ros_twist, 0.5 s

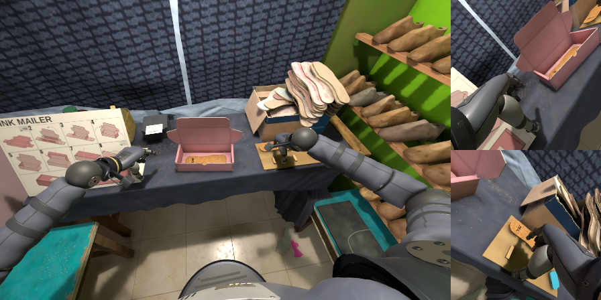R 534 -322 811, -1 -13 -99, 100 -2 0, 53, tips 15 0 125, 15 93 126, 6 44 75, -10 40 66, -21 39 60. L 540 211 847, 24 -14 -96, -84 46 -27, 61, tips 15 5 124, 15 -99 126, 6 -44 75, -10 -40 66, -21 -39 59. Base. Head -10 50. Camera 125 -13 1376, 63 -11 -77, -17 -98 0

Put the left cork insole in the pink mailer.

right_twist: {linear: {x: 0.119, y: -0.020, z: -0.043}, angular: {x: 0.00, y: 0.00, z: 0.00}}
right_gripper: {position: 0.054}
right_thumb: {thumb_x: 0.000, thumb_y: 0.000, thumb_z: 0.000}
right_index: {index_x: 0.000, index_y: 0.000, index_z: 0.000}
right_middle: {middle_x: 0.000, middle_y: 0.000, middle_z: 0.000}
right_ring: {ring_x: 0.000, ring_y: 0.000, ring_z: 0.000}
right_little: {little_x: 0.000, little_y: 0.000, little_z: 0.000}
left_twist: {linear: {x: 0.000, y: 0.000, z: 0.000}, angular: {x: 0.00, y: 0.00, z: 0.00}}
left_gripper: {position: 0.061}
left_thumb: {thumb_x: 0.000, thumb_y: 0.000, thumb_z: 0.000}
left_index: {index_x: 0.000, index_y: 0.000, index_z: 0.000}
left_middle: {middle_x: 0.000, middle_y: 0.000, middle_z: 0.000}
left_ring: {ring_x: 0.000, ring_y: 0.000, ring_z: 0.000}
left_little: {little_x: 0.000, little_y: 0.000, little_z: 0.000}
cmd_vel: {linear: {x: 0.000, y: 0.000}, angular: {z: 0.000}}
head: {pan: 0.00, tilt: 0.00}
